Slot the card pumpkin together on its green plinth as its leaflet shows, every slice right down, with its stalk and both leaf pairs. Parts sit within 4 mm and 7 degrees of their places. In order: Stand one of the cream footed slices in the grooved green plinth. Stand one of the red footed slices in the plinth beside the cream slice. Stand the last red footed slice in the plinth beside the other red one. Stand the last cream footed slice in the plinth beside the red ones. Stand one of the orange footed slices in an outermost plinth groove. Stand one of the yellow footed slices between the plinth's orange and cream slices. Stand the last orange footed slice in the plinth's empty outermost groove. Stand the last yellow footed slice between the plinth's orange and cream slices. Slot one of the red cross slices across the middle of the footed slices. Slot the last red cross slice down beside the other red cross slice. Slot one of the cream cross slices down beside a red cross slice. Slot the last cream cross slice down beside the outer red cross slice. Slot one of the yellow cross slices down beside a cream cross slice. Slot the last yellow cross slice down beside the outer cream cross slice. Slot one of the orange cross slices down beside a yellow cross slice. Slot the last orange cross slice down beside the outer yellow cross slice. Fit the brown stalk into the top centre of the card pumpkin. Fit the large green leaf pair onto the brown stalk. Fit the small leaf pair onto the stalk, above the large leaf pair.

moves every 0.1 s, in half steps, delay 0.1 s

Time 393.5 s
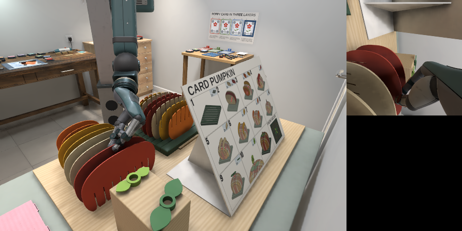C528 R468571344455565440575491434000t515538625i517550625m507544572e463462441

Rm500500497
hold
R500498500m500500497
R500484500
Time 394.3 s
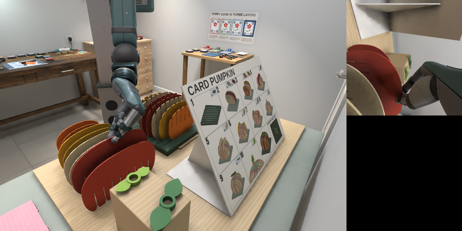C528 R468563344455565440575491434000t515540625i517553626m507544566e463456441

R498410500
R498402500
R500402502
R514418516498498498500
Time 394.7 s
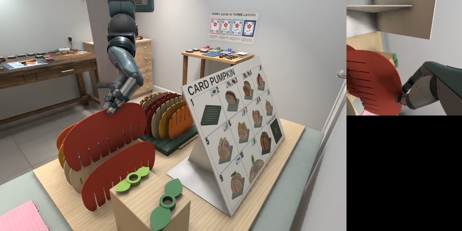C528 R468544344455565439575491434000t515540625i517553626m507544566e463439443

R526438530
R532466535498496498500
R530490530498496498500
R516500516
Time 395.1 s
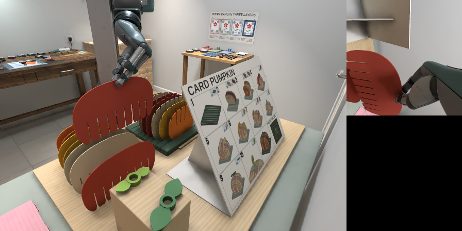C528 R474533351458565437577488437000t515540625i517553626m507544566e466424447

R505500505
hold
R498500500
B500500501
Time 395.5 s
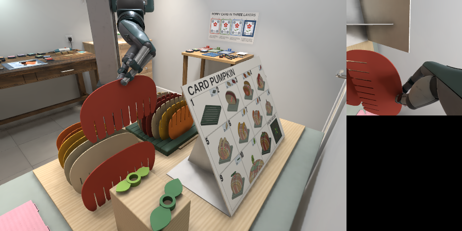C528 R475533352458565437577488437000t515540625i517553626m507544566e466424448

R500500500 B498500503
B493500506
B487500509
B482500510
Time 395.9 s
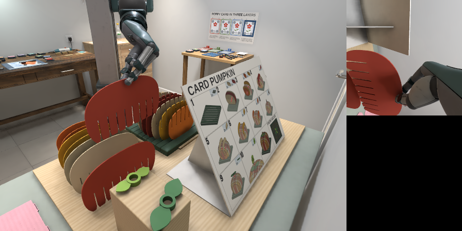C528 R477533352460565436578488439000t515540625i517553626m507544566e466424448

B477500511
B471500514
B466500517
B462500521
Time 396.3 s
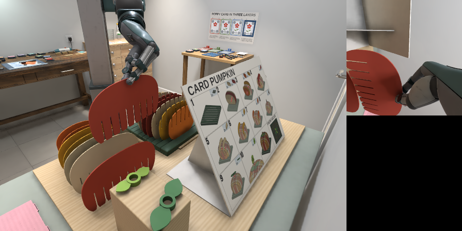C528 R477533353464565433583488445000t515540625i517553626m507544566e459424447

Rt502507498 B458500526
R502500500 B453500530
B449500535
B446500539
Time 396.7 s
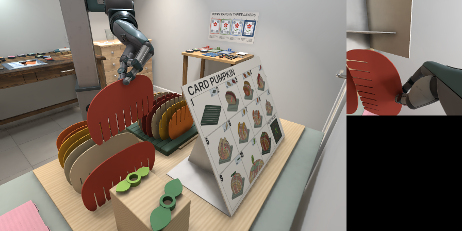C528 R475533352472565430588488453000t516540625i517553626m507544566e447424444

B442499544
B438499548
R502500500 B435498551
B433498554
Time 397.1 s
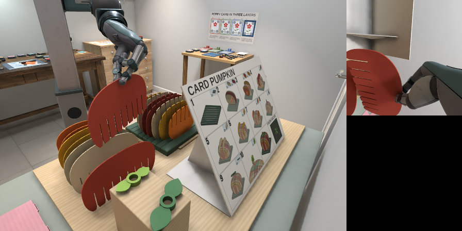C528 R473533352480565427593488464000t516540625i517553626m507544566e436424441

R502500500500500500500 B431498556
R500500500 B429497558
R500500500 B428497560
B427497560
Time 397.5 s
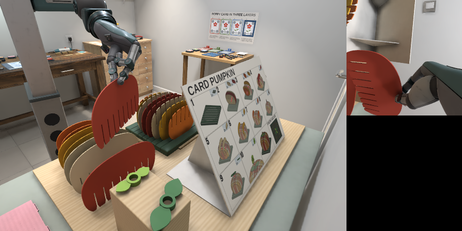C528 R472533352493565425597488481000t516540625i517553626m507544566e421424433

B426496560
B425496561
B425496559
B426496559
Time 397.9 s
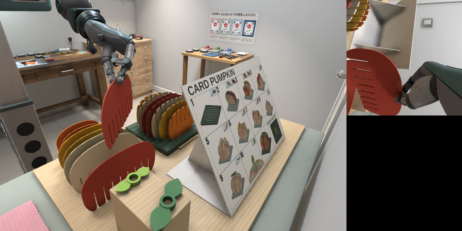C528 R471533352507565425599488499000t516540625i517553626m507544566e406424423

B427496558
B428496557
B430496555
B432496554
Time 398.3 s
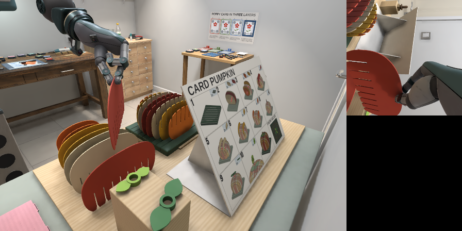C528 R470533352520565427598488516000t516540625i517553626m507544566e393424410

B434497551
B437497549
B440497548
B443497545
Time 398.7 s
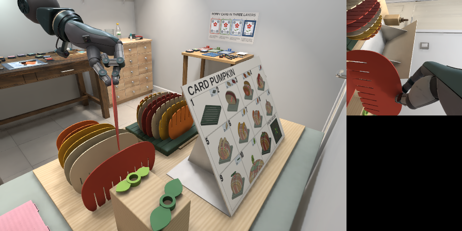C528 R469533351531566431594488531000t516540625i517553626m507544566e384424396

R500500500 B447498540
B450498538
B455498536
B460498532
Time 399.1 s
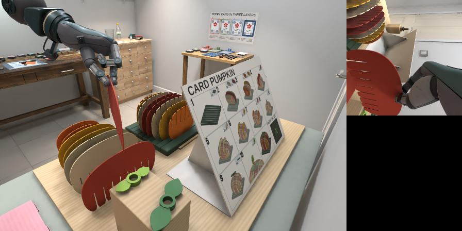C528 R468533350539566436590488543000t516540625i517553626m507544566e378424384

B464499527
B469499523
R500500498 B474499520
B479499517
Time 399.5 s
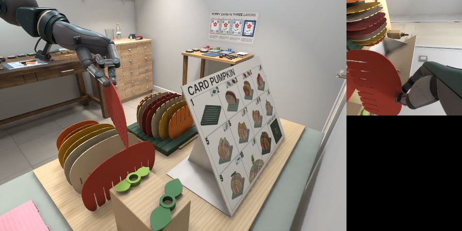C528 R468533350545566439586488550000t516540625i517553626m507544566e375424376

B484499512
B490499508
hold
B499499510
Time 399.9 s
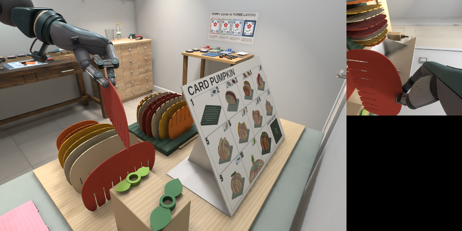C528 R468533348546566440584488552000t516540625i517553626m507544566e374424371

B500499526
B500499542
R500498500 B500499549
B500499544
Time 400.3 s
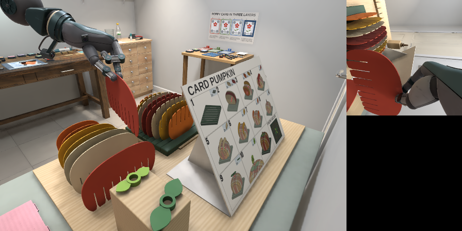C528 R469533363551566444580488559000t516540625i517553626m507544566e374424376

B500499529
hold
R499500496
hold
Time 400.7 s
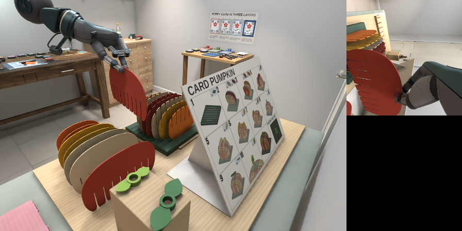C528 R469533375555565448575488565000t516540625i517553626m507544566e373424383

hold
R500500502
hold
hold
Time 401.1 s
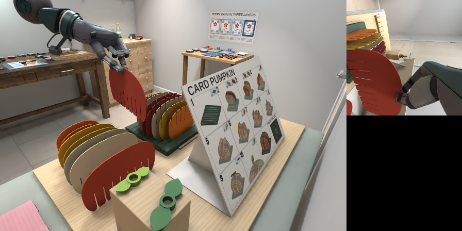C528 R469533375555565448575488565000t516540625i517553626m507544566e373424383

R512500514500498500500
R524502529500494500500
R533504541500494500500
R536504545500492500500
